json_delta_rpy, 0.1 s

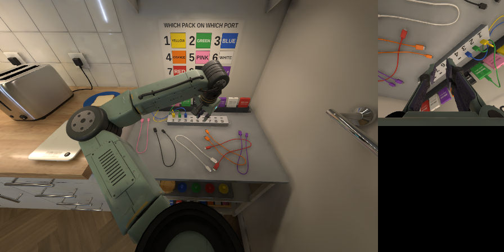R 702 -62 141, 37 4 -93, 62 74 27, 23. Base. Head 1 45. Camera 238 1 529, 71 1 -70, 1 -100 0

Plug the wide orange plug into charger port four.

{"arm": {"position": {"x": -4.3, "y": -4.2, "z": -9.0}, "rotation": {"roll": -2.6, "pitch": 2.4, "yaw": 9.8}}}
